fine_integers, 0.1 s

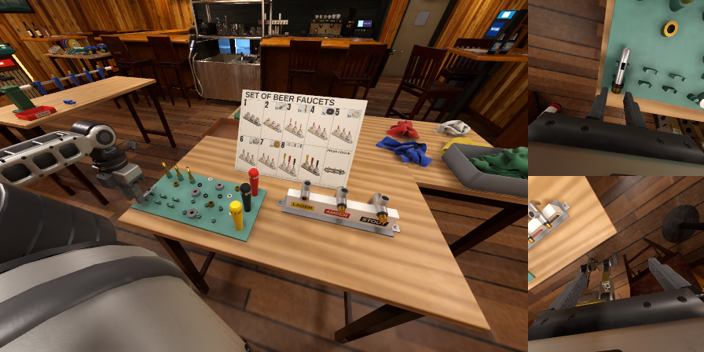R 377 -281 311, 0 0 -100, 0 -100 0, 110. L 179 576 49, -5 -2 -100, 30 -96 0, 29. Base. Head 34 42. Camera 109 47 460, 61 42 -67, 57 -82 0
37679,-28138,31055,-31408,10,14,11000,17948,57637,4873,30968,4682,-767,2860,0,0,0,6017,7346

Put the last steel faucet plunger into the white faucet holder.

37676,-28145,31056,-31408,10,13,11000,17947,57636,3974,30976,4695,-746,2860,23,0,0,5997,7334
